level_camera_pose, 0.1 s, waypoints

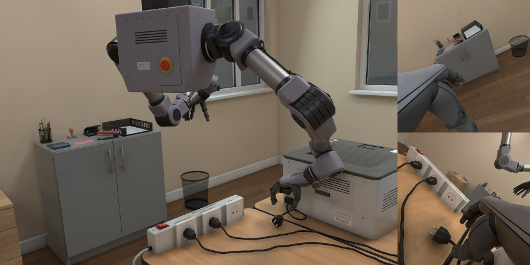R 274 538 1210, -22 96 16, -82 -27 50, 47, tips 15 16 125, 23 78 126, 5 78 125, -11 40 66, -27 38 60. L -16 330 1854, 5 100 6, 78 0 -62, 96, tips 15 12 123, 26 -105 124, 5 -106 125, -16 -106 122, -40 -102 103. Base. Camera 610, -1 21 98, 100 5 0
R569634553478596516418473550047t500500500i500500500m500500500r500500500l500500500 L496583714505600506578500438096t500500500i500500500m500500500r500500500l500500500 B500500500

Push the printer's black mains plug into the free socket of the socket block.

R565640550478596516418473550047
